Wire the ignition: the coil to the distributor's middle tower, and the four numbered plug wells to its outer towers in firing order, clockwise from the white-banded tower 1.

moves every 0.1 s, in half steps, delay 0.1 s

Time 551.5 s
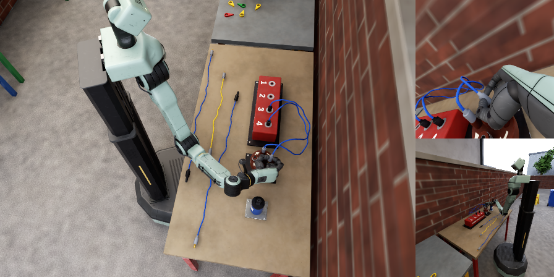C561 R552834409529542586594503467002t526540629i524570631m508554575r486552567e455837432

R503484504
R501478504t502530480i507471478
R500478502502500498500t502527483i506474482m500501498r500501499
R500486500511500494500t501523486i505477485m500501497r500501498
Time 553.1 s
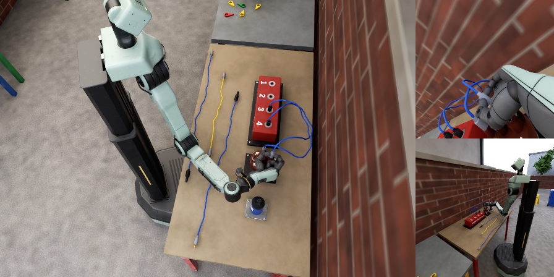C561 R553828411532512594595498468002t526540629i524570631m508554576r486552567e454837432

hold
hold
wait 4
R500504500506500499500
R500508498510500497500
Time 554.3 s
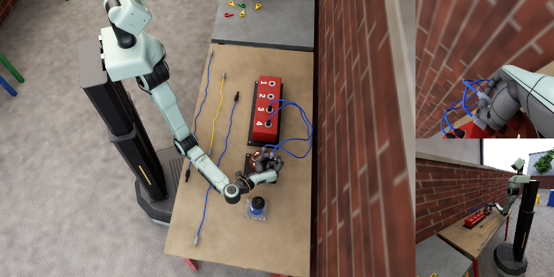C561 R553829410532504595595497468002t526540629i524570631m508554576r486552567e453837433

R500510500
R500508500
hold
R498506500
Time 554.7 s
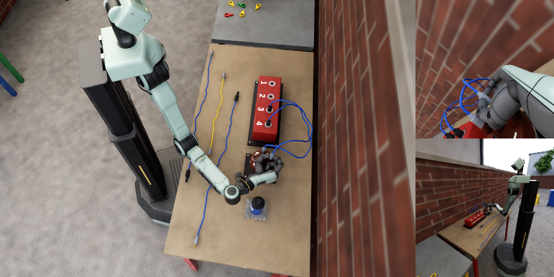C561 R553831410532503595595497468002t526541629i524570631m508554576r486552567e453837433

hold
hold
R498496500
R498488500
R498482498
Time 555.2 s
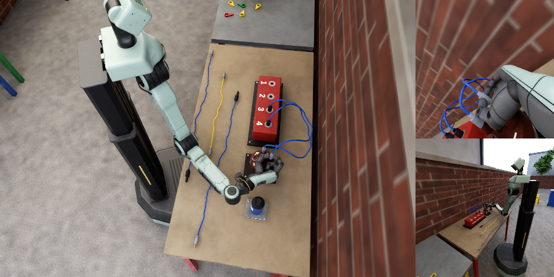C561 R553831410532504595595497469002t526540629i524570631m508554576r486552567e453837433

R500482500
R500488500
R500494500
hold
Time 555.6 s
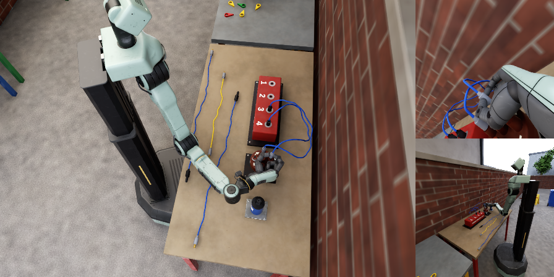C561 R553828410532504595595497468002t526540629i524570631m508554576r486552567e453837433

hold
hold
R498508498498498498500
R495516495495498495500
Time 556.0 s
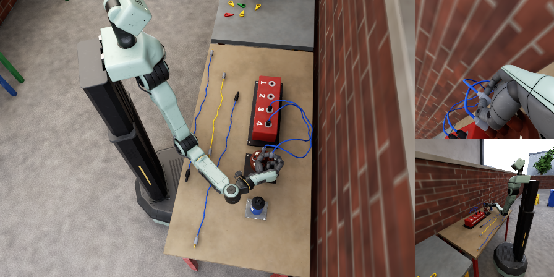C561 R553828410532504595595497469002t526540629i524570631m508554576r486552567e453837433

R495516497
R498514498
R500512500t503530480i507471479
R500508502t503527483i506474482m500501498r500501499
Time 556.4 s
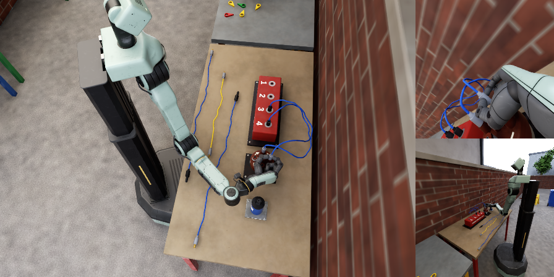C561 R552831409531505595595494469002t527540629i524570631m508554576r486552567e453837432

Rt502523486i505478485r500501498
Rt501525485i505476484m500501499r500501499
Rt501528483i506474482m500500501
Rt501531480i507472479r500499501
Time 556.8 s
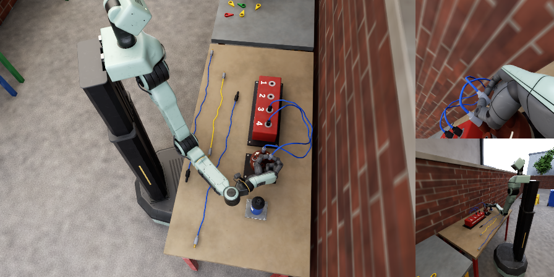C561 R552831409531505595595494469003t529540629i524569631m508555574r486553566e453837432

Rt501532478i507471477
hold
R500504500i507470478
hold
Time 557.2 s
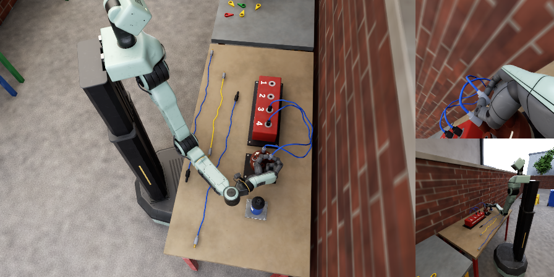C561 R552831409531505595595494469003t530540629i524570631m508555575r486552567e453837432

hold
hold
hold
hold
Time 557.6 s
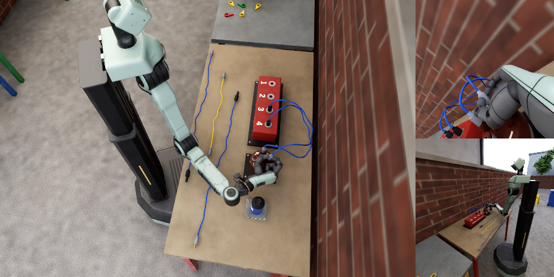C561 R552831409531505595595494469003t530540629i524570631m508555575r486552567e453837432

hold
hold
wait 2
R500496502
R502490500
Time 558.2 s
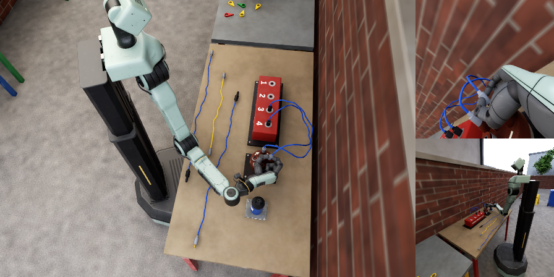C561 R552831409531505595595494469003t530540629i524570631m508555575r486552567e453837432

R503490495t499530480i507471479
R505496493t498526483i506474482m500500499r500501499
R503502495t498523486i505477485m500501497r500501498
R502506498t498519489i504481488
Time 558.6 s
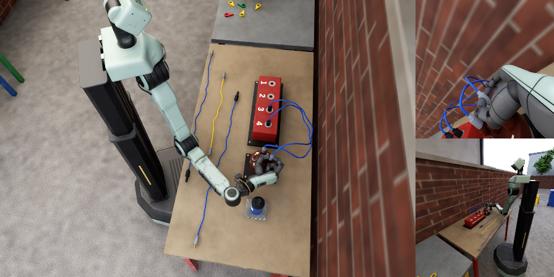C561 R553830408531505595595494469003t529540629i524570631m508555575r486552566e454837431

R500508500t498515492i503485491m500500499
R500508500m500499501r500500501
Rt499517490i504483490m500499502
Rt499521488i504480488m500499502
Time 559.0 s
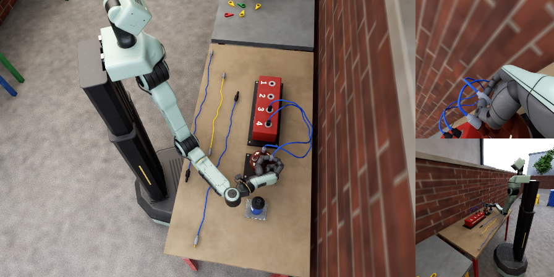C561 R553831408531505595595494469003t528540629i524570631m508555573r486552566e454836431

Rt500524486i505478486r500500501
Rt500527483i506475483m500500501
Rt501530481i507473480
Rt501532478i507470477m500500501
hold
R500500502
R500492502
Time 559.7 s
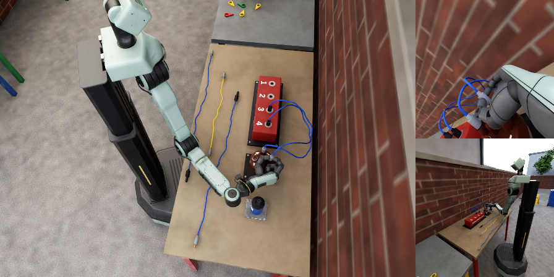C561 R553831408531505595595494469003t528540629i524570631m508554576r486552567e454836431

R499492504
R495496507t501529481i507473480m500500499
R495502505t500525484i505476484m500501497r500501498
R498506502t499521487i504479487
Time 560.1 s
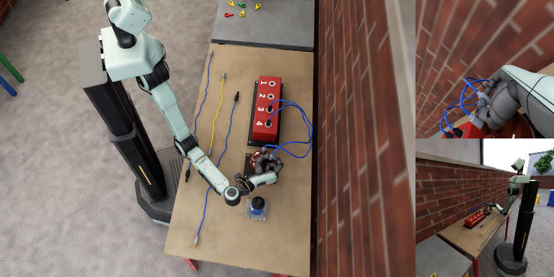C561 R552830409531505595595494469003t528540629i524570631m508554575r486552567e454837431

R500510500t499517490i504483490
R500508500t499515491i503485491m500500501
R500508500t499517490i503483490r500500501
Rt499521488i504480488m500499502
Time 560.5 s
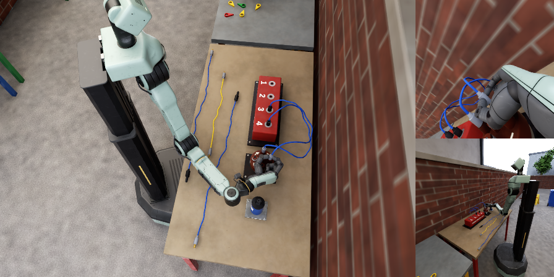C561 R552831409531505595595494469004t527539629i526570631m508555573r487553565e454837432

Rt500524486i501477484r500499501
Rt501521489i500480487
Rt503524486i503477484
Rt504527483i505474482
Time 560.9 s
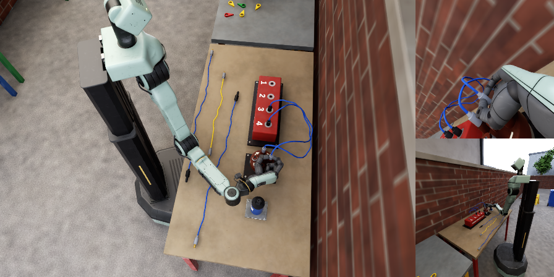C561 R553832410531505595595494469003t525540629i525570631m508554575r487552567e454837432

Rt504530480i506472479r500500501
Rt504533478i507470476m500500501
hold
Rt504532478
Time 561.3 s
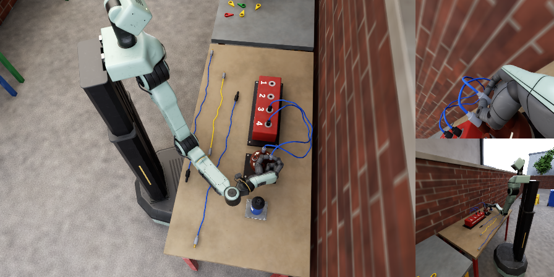C561 R553832410531505595595494469003t526540629i524570632m508554575r487552567e454837432

hold
hold
hold
hold
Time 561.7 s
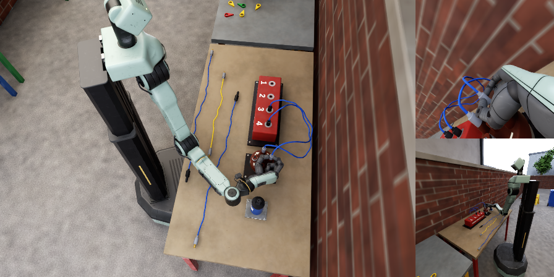C561 R553832410531505595595494469003t526540629i524570632m508554576r487552567e454837432

hold
R493502497490500503500
R490506498481500507500
R490508498479500509500
R491510495477502509500
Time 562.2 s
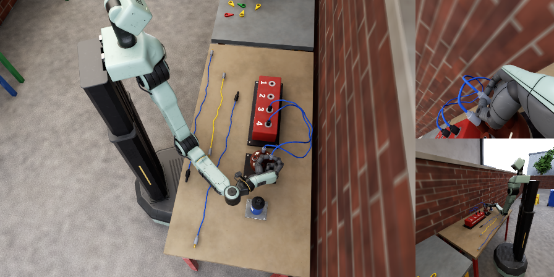C561 R553833410531512594595494470002t527541629i524571632m508554576r487552567e454837432

R493512495471502508500
R491516493469500511500
R491524493479500509500
R491526493t501529480i508466474
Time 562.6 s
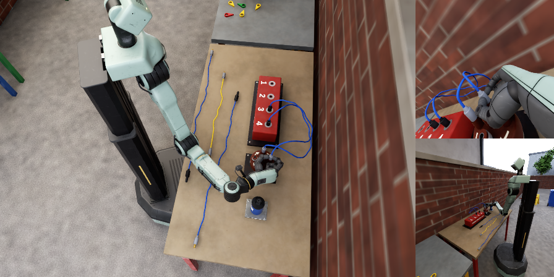C561 R552835410530532590595493471002t529543629i524573632m508554576r487552567e454837432

R491522495t499529479
R491520495
hold
hold
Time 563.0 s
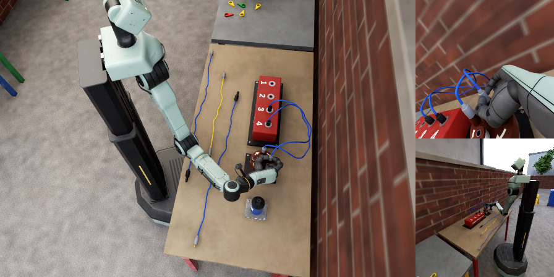C561 R552836410529535589595493471001t530544628i524574632m508554576r487552567e454837432

hold
hold
hold
R497508494
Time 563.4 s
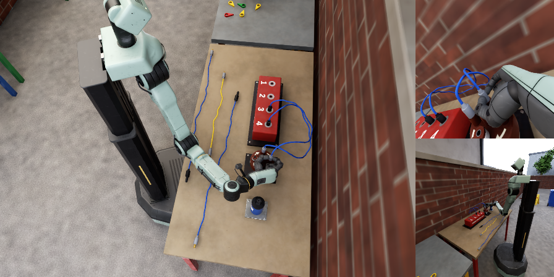C561 R552836410529535589595492471001t530544628i524574632m508554576r487552567e454837432

R501496494
R501494494
hold
hold
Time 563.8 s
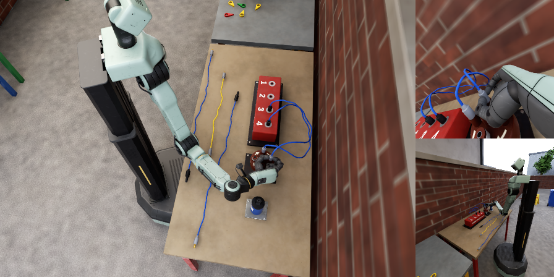C561 R552836410529535589596494471001t529544629i524574632m508554576r487552567e454837432

hold
Rt499516491i504480490
Rt501500500i500499500
Rt500499500i500501500
hold
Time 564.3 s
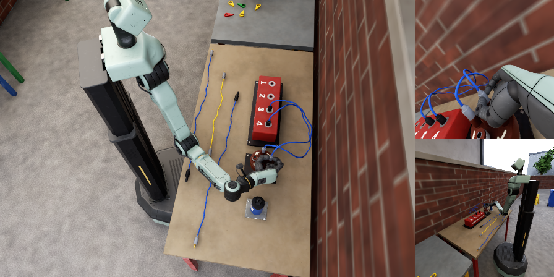C561 R552836409529535589596494471003t529542630i524574633m508554576r487552567e454837432

Rt500500499i500501499
Rt500499499i500501499
Rt500495499i499505499m500500501r500500501
Rt497490500i499507499m500499506r500498505
Rt495491500i499505499m500498509r500497508
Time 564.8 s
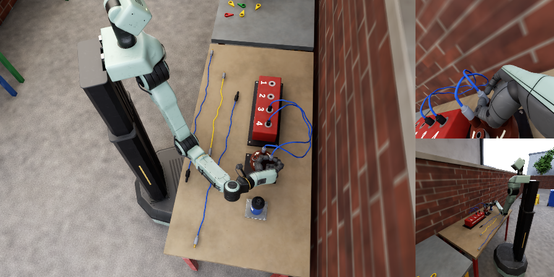C561 R552836409529535589595494471006t529541628i523576632m508554576r487552568e454837432

Rt495495500i500501499m500498509r500497508
Rt496499500m500500507r500499506
Rm500500505r500500504
R497498492r500500503
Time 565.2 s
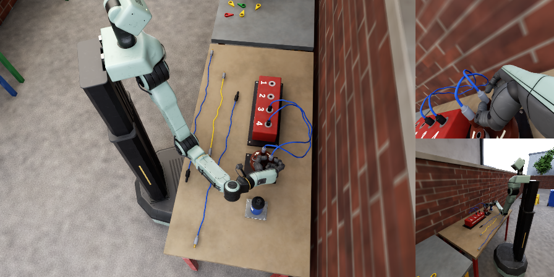C561 R552836409529535589595494471015t524532628i523581631m508552586r487548577e454837432

R493494481m500500502
R485482482500504502500
R476462500501512504500
R466444513499518506500
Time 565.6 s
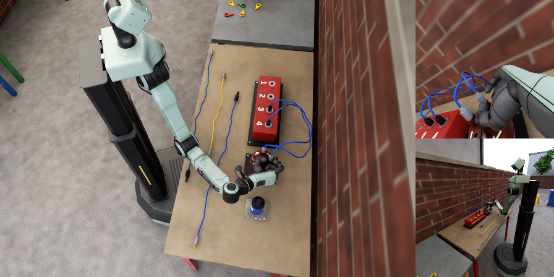C561 R550834406530536588595495470015t523533629i523580631m508552589r487548579e454836430

R460428518497520508500
R458418516499516510500
R461412510499508510500
R468408501498498510500
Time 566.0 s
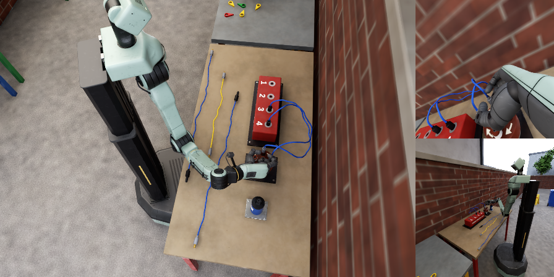C561 R544821408539539583591499458015t523533629i523580631m508552590r487548579e448840436

R480408489497482508500
R490412475499470504500
R500414458504472497500
R507416448509484491500
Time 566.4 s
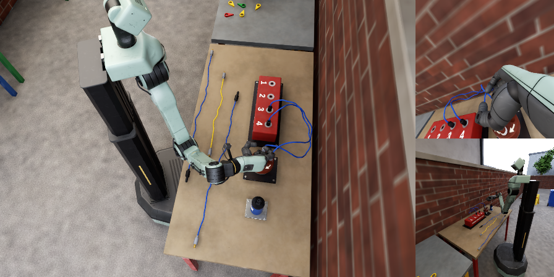C561 R537799407530543585594505465015t523533629i523580631m508552590r487548579e455832422

R507420452512504484500
R512436460510516482500
R530468473504510487500
R547498487499498492500
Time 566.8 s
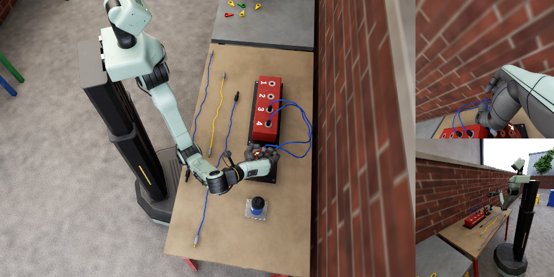C561 R538784397531535588595499468015t523533629i523580631m508552590r487548579e459824410

R544514496495492497500
R526514498496492501500
R508508501
R500502502
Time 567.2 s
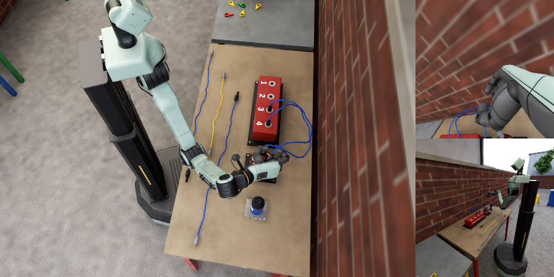C561 R547783395530535589595495470015t523533629i523580631m508552590r487548579e464821409

hold
hold
hold
hold
